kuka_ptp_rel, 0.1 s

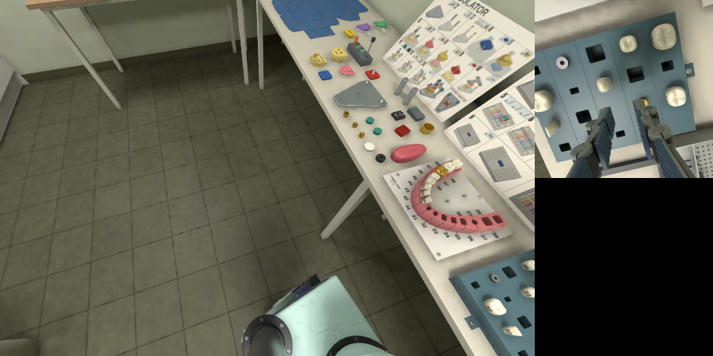R joints 33 28 23 100 -12 55 -82, 504 -125 120, 0 1 -100, 97 -23 -1, 27. Torso joints 346. Base. Camera -48 193 615, 24 43 -87, 87 -49 0

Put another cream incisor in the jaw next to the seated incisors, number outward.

PTP_REL {A1 0.90, A2 1.34, A3 -0.70, A4 -1.24, A5 -0.54, A6 -0.37, A7 -1.42}
